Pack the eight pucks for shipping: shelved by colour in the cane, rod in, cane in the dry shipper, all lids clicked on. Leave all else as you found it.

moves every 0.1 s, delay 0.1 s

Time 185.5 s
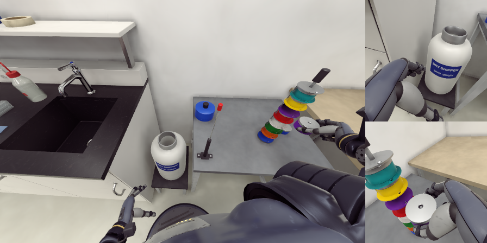C549 R627592326475566571594500534060t516510624i524585625m506585625r490543556l478542551e602603215 L464655271554577534553500415096t515512623i521394624m504394625r487393622l472396602e435608156 E479549

R509496512499506499500
R501498514t502524497i499487499
R498499511500501500500
R498499506
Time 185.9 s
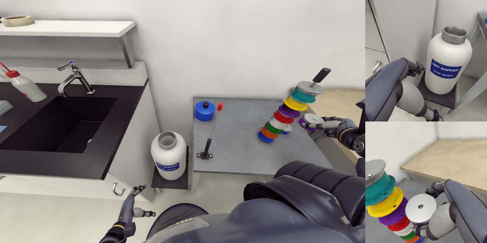C549 R631591331481567571596499527060t515510624i524585625m506585625r490543556l478542551e606603221 L464655271554577534553500415096t515512623i521394624m504394625r487393622l472396602e435608155 E479549

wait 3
R499499500
hold
R498499502
R498499504
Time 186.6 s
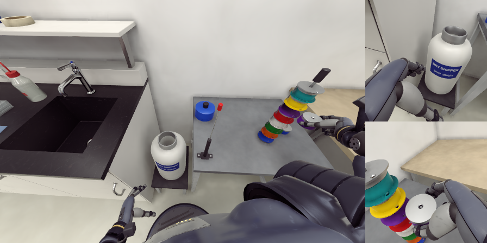C549 R630591332481567572596499527060t515510624i524585625m506585625r490543556l478542551e607604223 L464655271554577534553500415096t515512623i521394624m504394625r487393622l472396602e435608155 E479549

R497499508
R496499513t501525496
R496499517
R495499519
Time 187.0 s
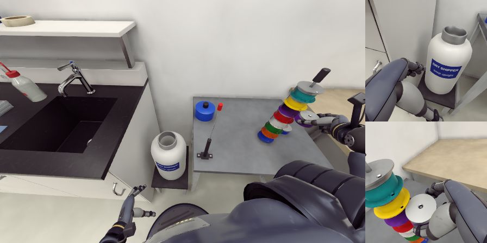C549 R629591335481567572596499527060t515510624i524585625m506585625r490543556l478542551e609604226 L464655271554577534553500415096t515512623i521394624m504394625r487393622l472396602e435608155 E479549

R495500518
R495500516e509496514
R496499511
R498500507t502518498i499490500m500491499
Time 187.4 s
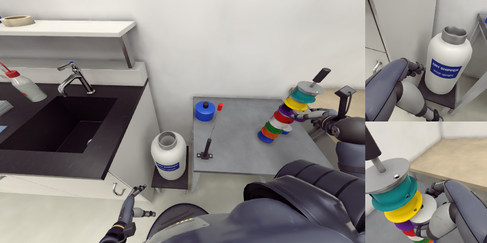C549 R627591343481567572596499527060t514510624i524585625m506585625r490543556l478542551e612603233 L464655271554577534553500415096t515512623i521394624m504394625r487393622l472396602e435608155 E479549

R499500503t501506500i500497500m500497500
Rt500499500i500501500m500501500
R499500500t500498500i500502500m500502500
Rt500497500i500503500m500503500
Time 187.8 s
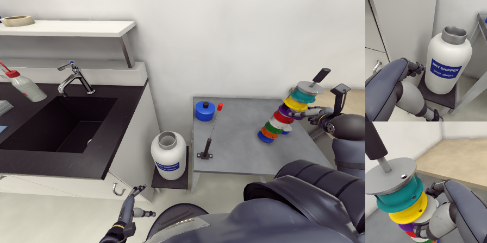C549 R627591345481567572596499527062t515509624i524586625m506586626r490543556l478542551e613603235 L464655271554577534553500415096t515512623i521394624m504394625r487393622l472396602e435608155 E479549

Rt500497500i500504500m500504500
Ri500503500m500503500
Rt500498500i500501500m500501500r500498504l500499504
Ri500499500m500499500r500499504l500499503
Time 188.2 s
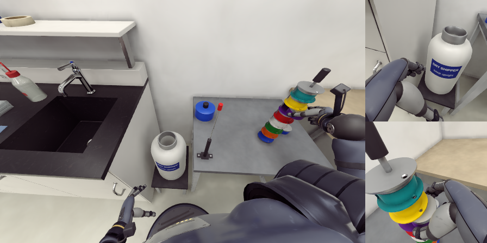C549 R626591345481567572596499527070t514505624i524590625m506590626r490543556l478541551e613603235 L464655271554577534553500415096t515512623i521394624m504394625r487393622l472396602e435608155 E479549

Rr500498507l501498506
R501501499l500500503
R502501494501500501500r500500504l500500503
R504500488504500502500t501504500i500496500m500496500r500500504l501499503
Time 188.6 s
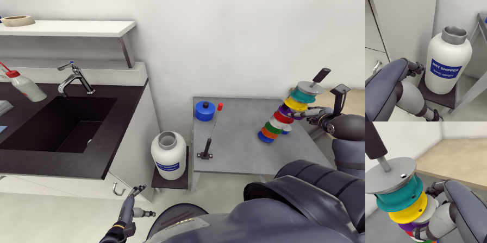C549 R627592345480567572596499527070t514504624i524589625m506589626r490540563l478540556e613603235 L464655271554577534553500415096t515512623i521394624m504394625r487393622l472396602e435608155 E479549

R505500484506500502500t501512500i500488500m500488500l501499503
R505500483507500502500m500488500
R504500487508500502500t500503500i500499500m500499500
R503501492508500502500t500510499i499495500m500496499r500500498l500500499
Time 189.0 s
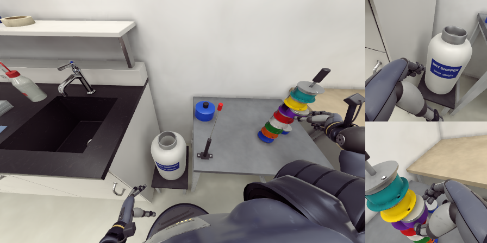C549 R629591339478560577596500527049t516514624i524579626m506578626r490540566l479539559e607607228 L464655271554577534553500415096t515512623i521394624m504394625r487393622l472396602e435608156 E479549

R502501496506500501500t501518497i499491499m500492498r500500497l501500497
R501501499504500501500t500501500i500497500m500496500r500499500l500500501
R500500502t499495501i501501500r500500501l500500501
R499500505m500503501r500500502
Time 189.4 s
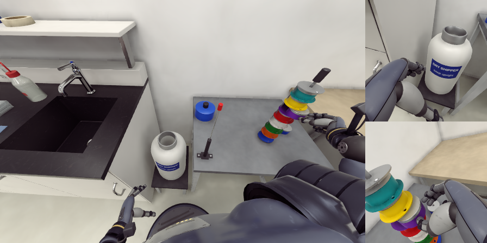C549 R629592337477553582596500527036t516523624i523574625m506574625r490540565l479539559e601610224 L464655271554577534553500415096t515512623i521394624m504394625r487393622l472396602e435608155 E479549

R498500508i500501500
R497500511
R496500513e506499511
R496500513t501501500
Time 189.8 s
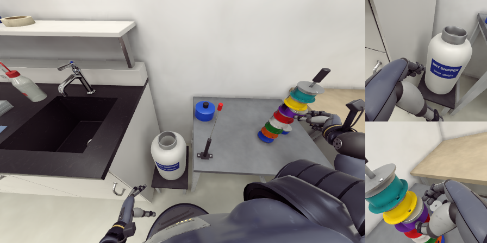C549 R628592341477553582596500527045t514517625i524577625m506576625r490540566l479539559e602611227 L464655271554577534553500415096t515512623i521394624m504394625r487393622l472396602e435608156 E479549

R497500511
R497500509
R498500506
R499500504i500499500
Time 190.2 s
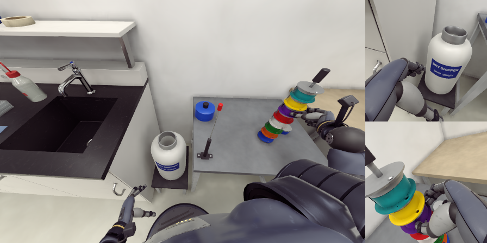C549 R627592345477553582596500527045t515517625i523577625m506576625r490540566l479539559e604611231 L464655271554577534553500415096t515512623i521394624m504394625r487393622l472396602e435608155 E479549

Rt501501499
R500500501
hold
Ri501499500
R500500499
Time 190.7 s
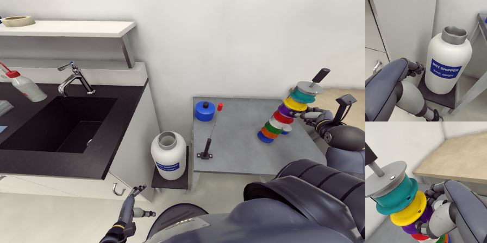C549 R627592346477553582596500527044t515517624i523576625m506576625r490540566l479539559e604611233 L464655271554577534553500415096t515512623i521394624m504394625r487393622l472396602e435608155 E479549

R501499494
R504500488t500500501
R509505485498497499500i499500500
R515511486495494498500t500496501i499505500m500504500
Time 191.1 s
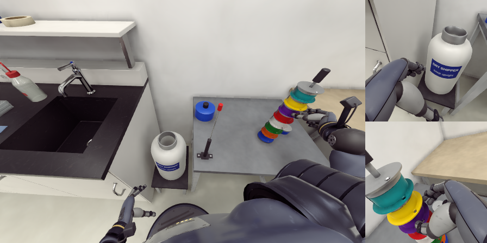C549 R628592343477553582596500527044t515518624i524576625m506576625r490540566l479539559e603611230 L464655271554577534553500415096t515512623i521394624m504394625r487393622l472396602e435608155 E479549

R524521496491489496500t500487500i499513500m500513500
R531530508488485494500t500482500i500518500m500518500
R534535516487485493500i500513500
R532537519488487494500e529474516
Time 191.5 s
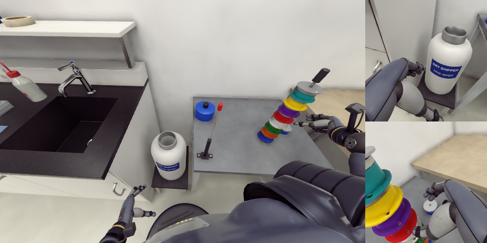C549 R639603343468566568590498544073t515503625i524591626m506591626r490540566l479539559e610602225 L464655271554577534553500415096t515512623i521394624m504394625r487393622l472396602e435608156 E479549

R529538520492491496500e522483521
R527539521495496498500
R525540523499501500500
R522541525502506501500
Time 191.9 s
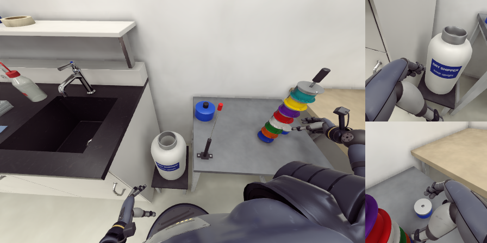C549 R651619351464574557584500554081t515499625i524594626m506595625r490540566l479539559e619595234 L464655271554577534553500415096t515512623i521394624m504394625r487393622l472396602e435608156 E479549

R518539525505509502500
R514534522506511503500
R509524516505509503500
R505515510503506502500
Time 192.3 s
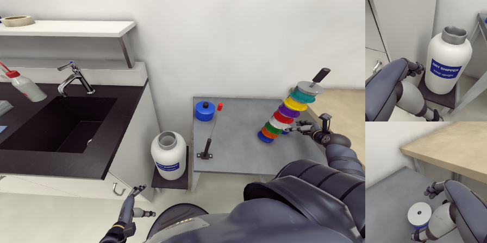C549 R659635361469569566590500543081t515499625i524594626m506595625r490540566l479539559e617602245 L464655271554577534553500415096t515512623i521394624m504394625r487393622l472396602e435608155 E479549

R502507505
hold
hold
hold
hold
